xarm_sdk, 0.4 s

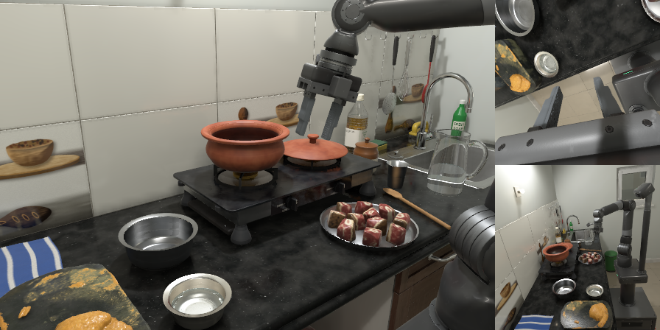R 329 208 353, 12 23 -97, -23 -94 -26, 51. Camera -208 766 551, 76 -56 -33, -59 -81 0
arm.set_servo_cartesian([329.4, 207.8, 353.4, -165.2, -3.5, -14.5])
arm.set_gripper_position(396)

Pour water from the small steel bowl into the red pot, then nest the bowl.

arm.set_servo_cartesian([318.7, 282.2, 283.3, -157.5, -2.7, -21.8])
arm.set_gripper_position(311)
